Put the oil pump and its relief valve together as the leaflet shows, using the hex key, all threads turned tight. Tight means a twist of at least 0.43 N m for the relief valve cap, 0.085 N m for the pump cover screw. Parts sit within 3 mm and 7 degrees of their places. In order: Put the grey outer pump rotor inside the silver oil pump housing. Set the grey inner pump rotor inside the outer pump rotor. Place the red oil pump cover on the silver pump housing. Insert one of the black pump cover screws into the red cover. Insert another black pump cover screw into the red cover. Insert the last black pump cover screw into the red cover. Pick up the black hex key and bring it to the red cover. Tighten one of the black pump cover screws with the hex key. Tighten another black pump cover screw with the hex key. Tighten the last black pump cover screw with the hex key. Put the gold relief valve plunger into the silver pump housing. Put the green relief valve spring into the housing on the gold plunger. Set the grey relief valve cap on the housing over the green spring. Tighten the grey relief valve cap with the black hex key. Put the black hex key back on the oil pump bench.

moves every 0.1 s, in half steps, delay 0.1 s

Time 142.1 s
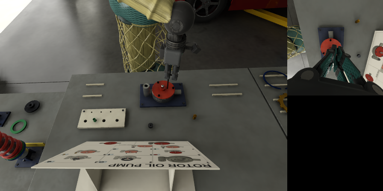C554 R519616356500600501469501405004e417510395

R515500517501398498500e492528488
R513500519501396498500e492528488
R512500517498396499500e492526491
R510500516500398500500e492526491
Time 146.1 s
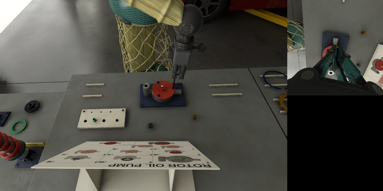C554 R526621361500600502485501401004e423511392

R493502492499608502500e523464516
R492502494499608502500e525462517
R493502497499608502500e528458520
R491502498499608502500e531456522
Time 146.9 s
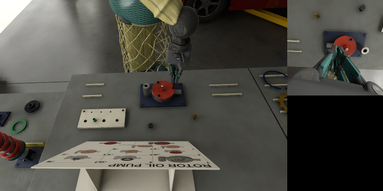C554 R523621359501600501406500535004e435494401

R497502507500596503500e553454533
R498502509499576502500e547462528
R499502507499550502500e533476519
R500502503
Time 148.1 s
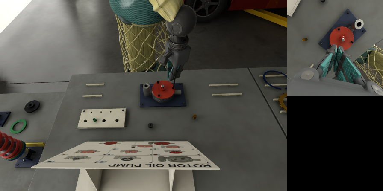C554 R522621360500600501454499589004e445484408

R507496495500406500500e450544467
R508500493500394500500e450550467
R508500496500390500500e457552468
R511498499500390500500e461550471
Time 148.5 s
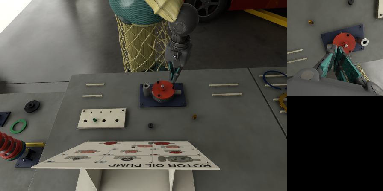C554 R523620359500600501409500541004e436492402

R512498502501390498500e467546474
R510502503501390498500e471544476
R510500503500388500500e474542479
R508500506498390499500e477542481
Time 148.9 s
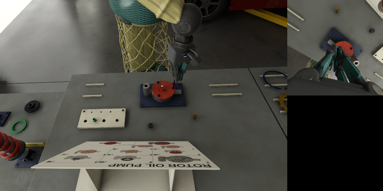C554 R525620359500600501409501458004e428502396

R507500508500394500500e477536484
R505500509500394500500e481536485
R504500511500394500500e479534488
R501500511501394498500e478532490
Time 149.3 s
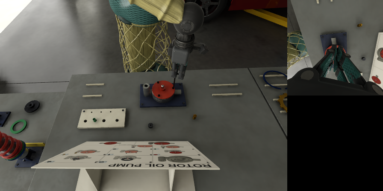C554 R527620361500600501470501405004e423511393

R500500510501394498500e479530491
R497500510500394500500e479530491
R497500510500394500500e481528492
R495500509500394500500e479528494
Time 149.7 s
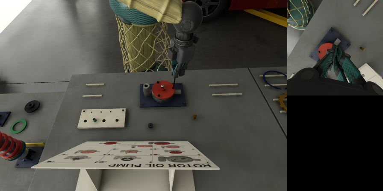C554 R526620363500600501549501413004e418518390

R492500507500396500500e478528495
R492500504500398500500e480524496
R492500504500400500500e483524496
R493500502501400498500e483524496
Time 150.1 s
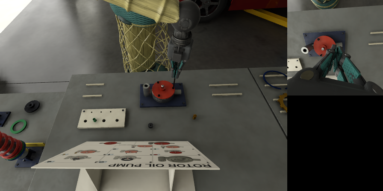C554 R525620364500600501597500474004e414524389

R491500498500398500500
R491500498500398500500e484522497
R494500498500402500500e485526496
R497500495500410500500
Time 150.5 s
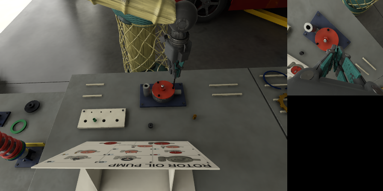C554 R523620364500600501587499550004e410528389

R497502495500430500500
R498504499500464500500
R500504500
R502504501
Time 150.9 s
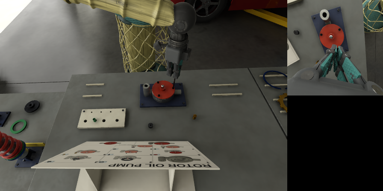C554 R522620363500600501553499585004e409531388

R502506501500506500500
R500506503500516500500e501504498
R502502504500536500500
R505502507500566500500e504492501
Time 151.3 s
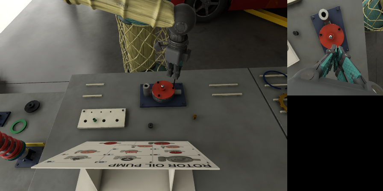C554 R522621363500600501556499583004e409531388

R508502506500590500500e510488500
R509502505502600501500e514482501
R509502505503600500500e516480503
R510502503500600500500e516480503
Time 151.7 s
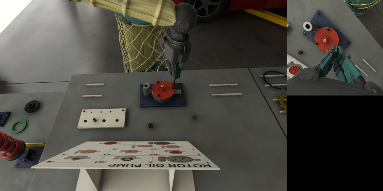C554 R523621364500600501594500534004e411528388

R509502502500598500500e516480503
R510502498501600498500e519480502
R510502498501604498500e517478504
R508502496500604500500e520476504
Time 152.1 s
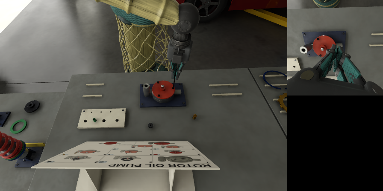C554 R525621364500600500595500468004e415523389

R508502493500604500500e519476505
R506502492500604500500e519476505
R505502491500604500500e518476507
R502502491500604500500e518472510
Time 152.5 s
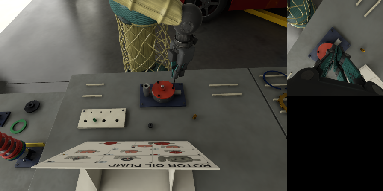C554 R526621362500600501534501406004e420518390

R500502490500604500500e518470510
R498502490498606499500e517468511
R496502492498606499500e520466514
R495502493499610502500e521464515
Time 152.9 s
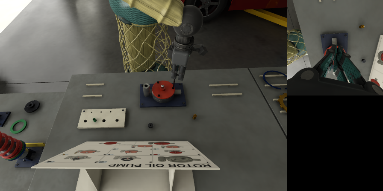C554 R526622360500600501456501410004e423511392

R492502494499610502500e523464516
R491502495500608500500e525460520
R491502498500608500500e529458521
R492502501499610502500e534456522
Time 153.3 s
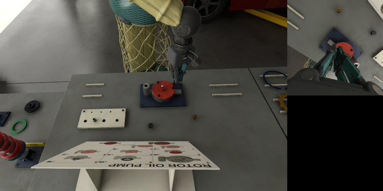C554 R525622359501600501404501473004e428503396

R490502502500610503500
R492502504502610501500e541452528
R494502508499608502500e547452531
R495502509499596502500e549456529
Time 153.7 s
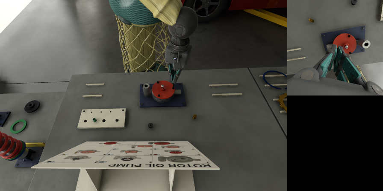C554 R523622359501600501411500546004e435493402

R497502507499576502500e542464524
R499502504502548501500e530478517
R500502503502520501500
hold
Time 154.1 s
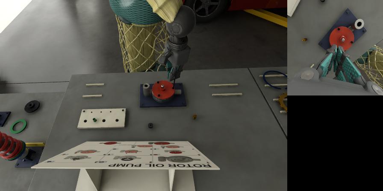C554 R522622360501600500457500590004e444485407

hold
R500498500500494500500
R501494498500484500500
R503492497500464500500e474516487
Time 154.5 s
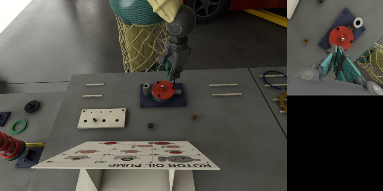C554 R522622361501600501461500592004e444485408

R504490495500442500500e462526480
R505494494500418500500e457538473
R507498495500398500500e456548469
R508500496500390500500e457550470
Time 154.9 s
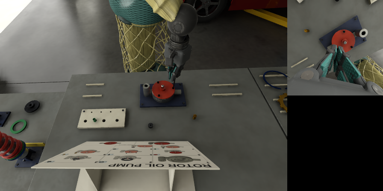C554 R522620360500600501426500567004e437490404

R510500498500390500500e463550470
R511500499500388500500e467548474
R510500500500390500500e472544477
R510500503500392500500e475542480
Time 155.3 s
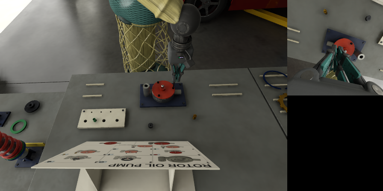C554 R524620359500600501401500488004e429501397

R511500506501394498500e478538482
R507500508501394498500e479536485
R505500509500394500500e480534486
R504500508500394500500e482532488
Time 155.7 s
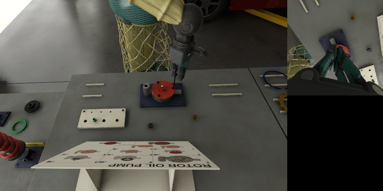C554 R526620360500600501433501425004e424510393

R502502510500394500500e483532489
R501500511500396500500e479530491
R498500512501394498500e479530491
R498498509501396498500e481526492
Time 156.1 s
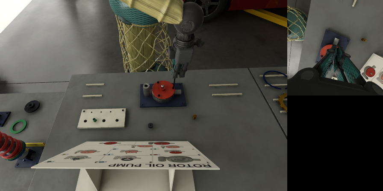C554 R527620362500600501519501402004e420517391

R495500509500398500500e481524495
R494500508500398500500e481526495
R493500505500398500500e481526495
R492500504500400500500e480524496
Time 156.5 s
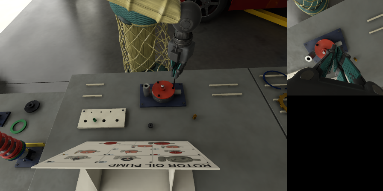C554 R526620364500600501584501445004e415523389

R493500502501400498500e480526496
R492500501500400500500
R493500499500398500500e484520497
R493500499500398500500
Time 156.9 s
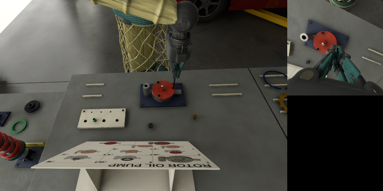C554 R524620364500600501598500519004e411527389

R494500495500404500500e487522497
R495500493500414500500e490522497
R497502497500442500500
R500506500500476500500
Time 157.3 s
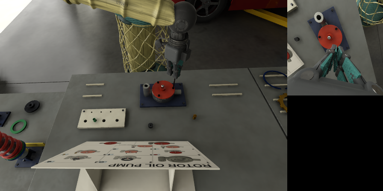C554 R522620363500600501561499580004e409532388

R502506501
R502506501
R502504501500508500500
R500506503500520500500
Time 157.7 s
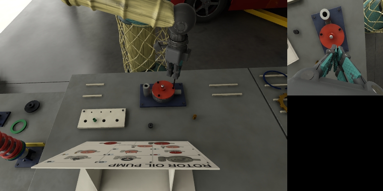C554 R522621363500600501552499586004e409533388

R503502505500548500500
R505502507500578500500e507488501
R508502506502594501500e513486500
R509502505502600501500e512482502
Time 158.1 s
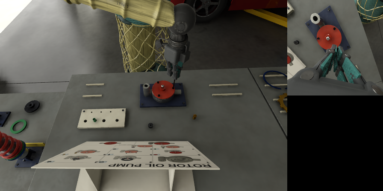C554 R523622364500600500579500562004e410531388

R510502503502600501500e514484501
R509502502500600500500e514484501
R510502500501600498500e516480503
R510502498501602498500e516480503
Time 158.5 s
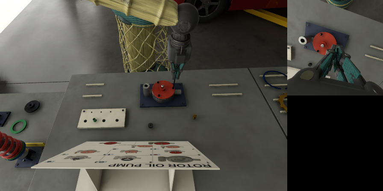C554 R524622364500600500599500490004e413527388

R508502496500604500500e520476504
R509502495500604500500e520476504
R508502493500606500500e519476505
R506502492500606500500e518474507
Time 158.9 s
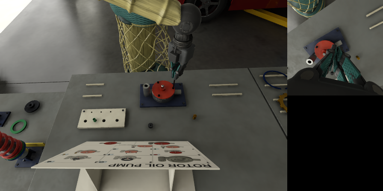C554 R526622363500600501563501422004e417521389

R502502491501604498500e515476507
R500502490500604500500e514474509
R499502492500604500500e516474508
R498502490499604502500
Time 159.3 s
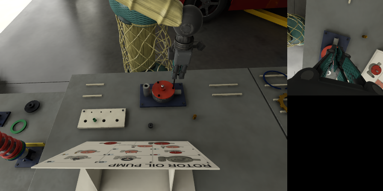C554 R527622361500600501487501401004e421516391

R496502492499606502500e518466512
R495502493499606502500e516468513
R492502494500608500500e517464517
R490502497500608500500e520462519
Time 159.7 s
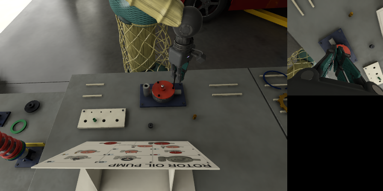C554 R526622359500600501419501441004e425508393

R490502500499610502500e525458520
R490502502499610502500e531454522
R492502504500610503500e535454523
R493502505502610501500e540454527
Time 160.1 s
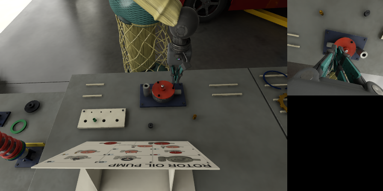C554 R523622359501600501402501521004e430499398

R494502508500608500500e546452529
R495502509499590502500e543458527
R498502506500568503500e538468520
R500502503502538501500
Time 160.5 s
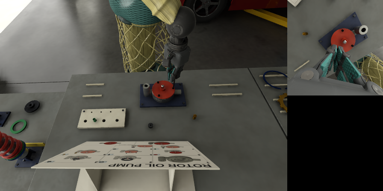C554 R522622360501600501440500580004e438489404

R500502500502514501500
hold
hold
R502498501499492502500
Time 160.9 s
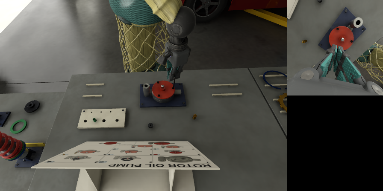C554 R522622360501600501462499593004e441487406

R503494500499482502500
R503490497500462500500e478516490
R501490496500440500500e461528481
R502496494501416498500e456540475
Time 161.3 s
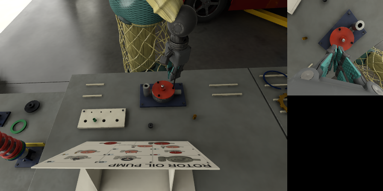C554 R522621360500600501453499588004e439488405

R508498493501398498500e457548470
R511500496500390500500e461550471
R510500498500390500500e467548474
R510500500500392500500e471546476
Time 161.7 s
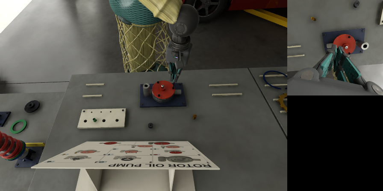C554 R523620359500600501404500529004e430498399

R510500500498394499500e475542480
R510500503500392500500e478538482
R509500505500394500500e480536484
R509500508501396498500e483534486
